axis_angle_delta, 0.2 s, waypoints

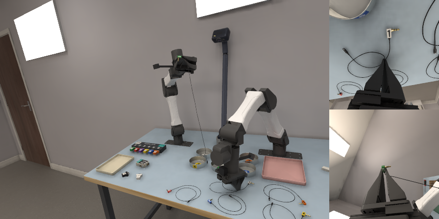R 382 -59 1367, 70 67 25, 34 -2 -94, 7. L 423 157 813, 9 -6 -99, 58 82 0, 2. Camera 1146 305 1361, -82 -52 -24, -50 86 -14

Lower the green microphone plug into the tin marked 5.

right rotation: -0.13 0.90 0.42 0.1; gripper: 0.5
left rotation: 0.35 0.94 0.02 0.1; gripper: 0.1
